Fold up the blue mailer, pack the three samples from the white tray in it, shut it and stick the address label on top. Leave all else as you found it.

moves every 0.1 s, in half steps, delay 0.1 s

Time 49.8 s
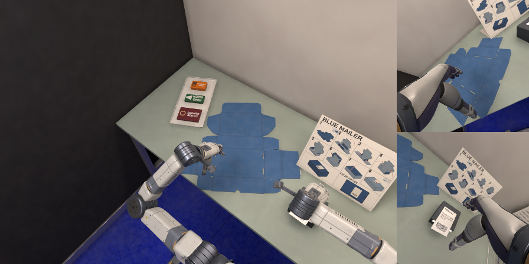C554 R569782363500600500566500575096t515488623i521606624m504606625r487607622l472604602e615745290 L482786412500600500434500425096t515512623i521394624m504394625r487393622l472396602e409792371

hold
R500496500 L500496500
R500488500e500488500 L500488500e500488500
R500476500e500474500 L500476500e500476500
R500462500e500462500 L500462500e500462500
R500452500e500456500 L500452500e501454502
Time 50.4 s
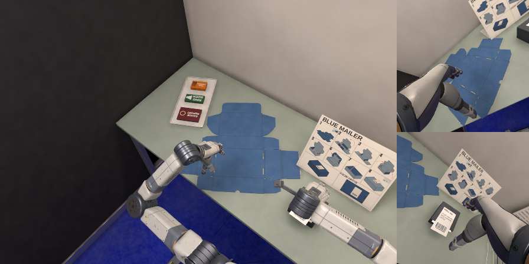C554 R569780363500600500566500575096t515488623i521606624m504606625r487607622l472604602e615743290 L482784412500600500434500425096t515512623i521394624m504394625r487393622l472396602e409790371

R500444500e497450499 L500442500e501444502
R500448500e499450498 L500448500e500448500
R500452500e500452500 L500452500e500452500
R500454500e500454500 L500454500e500454500
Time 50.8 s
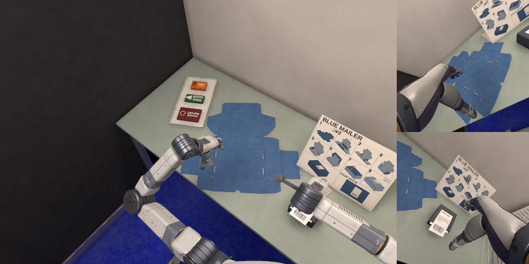C554 R569769363500600500566500575096t515488623i521606624m504606625r487607622l472604602e615731290 L482772412500600500434500425096t515512623i521394624m504394625r487393622l472396602e409777371

R500454500e500454500 L500454500e500454500
R500454500e500454500 L500454500e500454500
R500452500e500454500 L500452500e500454500
R500458500e500456500 L500458500e500456500
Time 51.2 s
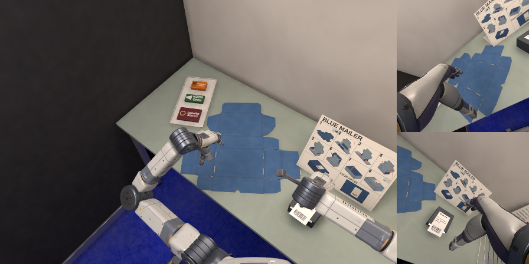C554 R569759363500600500566500575096t515488623i521606624m504606625r487607622l472604602e615722290 L482763412500600500434500425096t515512623i521394624m504394625r487393622l472396602e409768371

R500458500e500456500 L500458500e500458500
R500458500e500456500 L500458500e500458500
R500456500e500456500 L500456500e500458500
R500458500e500458500 L500458500e500458500
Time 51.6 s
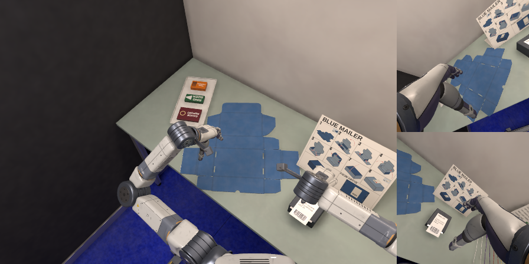C554 R569750363500600500566500575096t515488623i521606624m504606625r487607622l472604602e615713290 L482754412500600500434500425096t515512623i521394624m504394625r487393622l472396602e409760371

R500458500e500458500 L500458500e500458500
R500458500e500458500 L500458500e500458500
R500458500e500458500 L500458500e499458498
R500464500e503462501 L500464500e499464498
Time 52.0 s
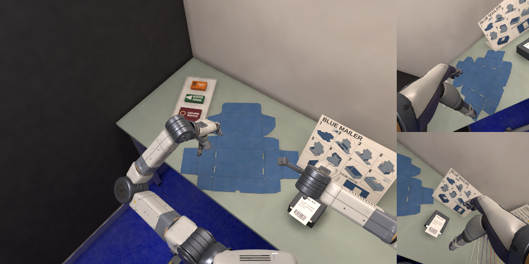C554 R569742363500600500566500575096t515488623i521606624m504606625r487607622l472604602e615705290 L482745412500600500434500425096t515512623i521394624m504394625r487393622l472396602e409751371

R500476500e504470502 L500476500e499474496
R500490500
hold
hold
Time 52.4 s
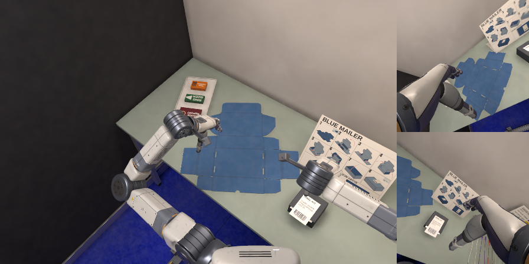C554 R569738363500600500566500575096t515488623i521606624m504606625r487607622l472604602e615701290 L482741411500600500434500425096t515512623i521394624m504394625r487393622l472396602e409748371

hold
hold
hold
B500502501
B500509504
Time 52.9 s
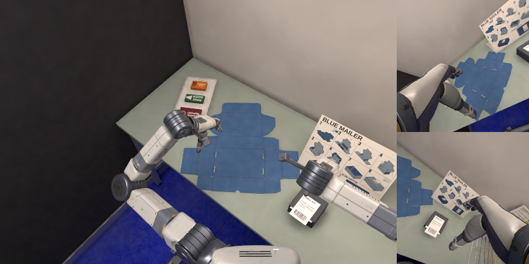C554 R569738363500600500566500575096t515488623i521606624m504606625r487607622l472604602e615701290 L482741412500600500434500425096t515512623i521394624m504394625r487393622l472396602e409748371

B500520508
B500531513
B501541518
B501550522
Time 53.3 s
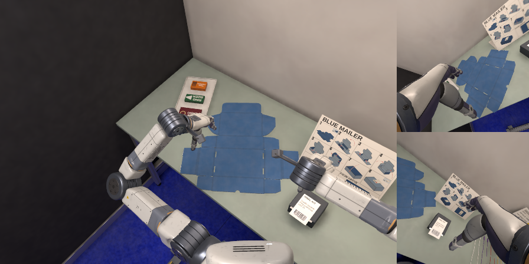C554 R562738369500600500565500576096t515488623i521606624m504606625r487607622l472604602e609701297 L475741415499600500435500424096t515512623i521394624m504394625r487393622l472396602e402748373

B502556524
B504562526
B505566528
B506568529
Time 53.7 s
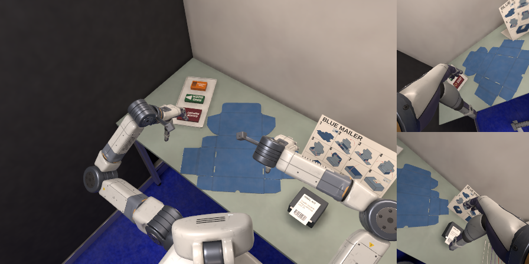C554 R537738389500600500559500581096t515488623i521606624m504606625r487607622l472604602e590701321 L447741429500600500441500420096t515512623i521394624m504394625r487393622l472396602e377748382

B508569530
B509568530
B510565528
B511560526
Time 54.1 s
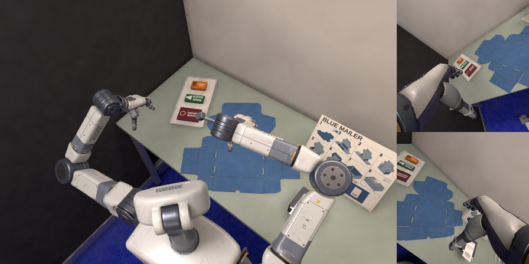C554 R505738413500600500552500585096t515488623i521606624m504606625r487607622l472604602e564701349 L412742445500600500448500415096t515512623i521394624m504394625r487393622l472396602e347748392

B511554524
B511547521
B510540518
B507530513
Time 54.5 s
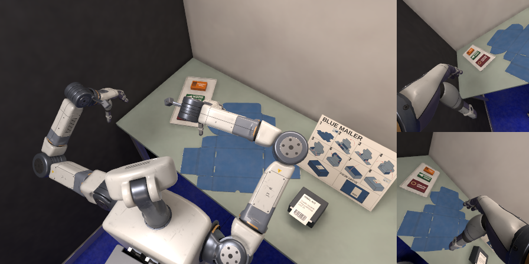C554 R480738432500600500546500589096t515488623i521606624m504606625r487607622l472604602e543701373 L384742458500600500454500411096t515512623i521394624m504394625r487393622l472396602e324748400

B505519509
B503509504
L508496495
hold
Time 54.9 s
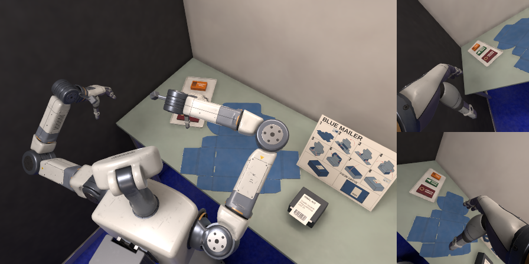C554 R469738440500600500543500590096t515488623i521606624m504606625r487607622l472604602e534701382 L373742463500600500457500410096t515512623i521394624m504394625r487393622l472396602e314748403

hold
hold
hold
hold
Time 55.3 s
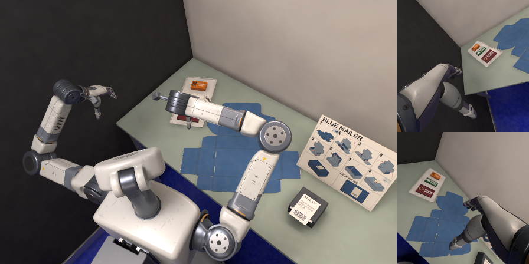C554 R470738439500600500543500590096t515488623i521606624m504606625r487607622l472604602e534701382 L374741462500600500457500410096t515512623i521394624m504394625r487393622l472396602e314748403

hold
hold
Lt502499500i500499499
Lt527482502i501494497m500494499r500498500
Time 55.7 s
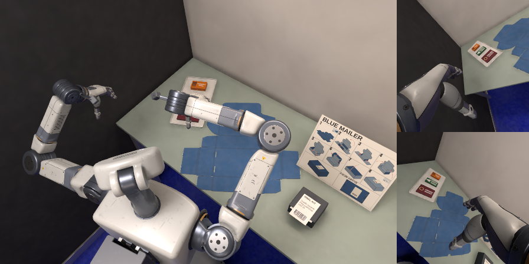C554 R470738439500600500543500590096t515488623i521606624m504606625r487607622l472604602e534701382 L374741462500600500457500410096t515512623i521394624m504394625r487393622l472396602e314748403

Lt554452492i503477488m500480496r499489496l498497498
Lt556425473i504470481m500466488r497476488l495493495
Lt523413456i504474480m500467484r496472483l491486489
Lt488429459m500480486l491484486
